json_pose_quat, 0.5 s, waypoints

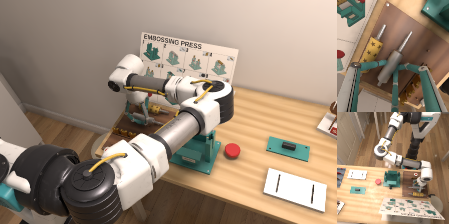R 523 -15 15, 0 0 -100, -100 4 0, 21, tips 0 -27 198, 4 12 194, -4 12 194. Base. Camera -126 -468 936, 59 30 -75, 35 -93 -9
{"arm": {"position": [0.523, -0.015, 0.015], "rotation": [0.001, 0.694, -0.720, -0.002], "gripper": 0.021, "thumb": [0.000, -0.027, 0.198], "index": [0.004, 0.012, 0.194], "middle": [-0.004, 0.012, 0.194]}, "base": [0.000, 0.000, 0.000]}

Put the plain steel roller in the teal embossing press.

{"arm": {"position": [0.521, -0.025, 0.089], "rotation": [0.000, 0.693, -0.721, 0.000], "gripper": 0.053, "thumb": [0.000, 0.023, 0.177], "index": [-0.033, -0.019, 0.168], "middle": [0.033, -0.019, 0.168]}}
